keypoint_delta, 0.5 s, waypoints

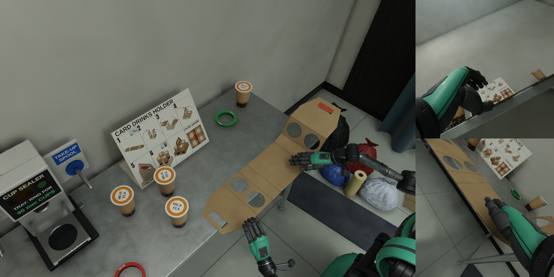R 492 1219 838, -13 99 3, -94 -13 31, 29, tips 55 104 74, 26 143 97, 4 153 102, -17 145 97, -40 123 85. L 190 1198 563, -37 20 91, 8 98 -18, 42, tips 15 -18 124, 21 -75 125, 4 -75 125, -12 -76 122, -27 -78 109. Base. Camera 1233, 1 76 65, 100 -1 0

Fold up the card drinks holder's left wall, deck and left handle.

R469501505521499499513505505t500500500i500499501m500501501r500500500l500500501 L502529474477496490475504488t500500500i500500500m500500500r500500500l500500500 B500500500
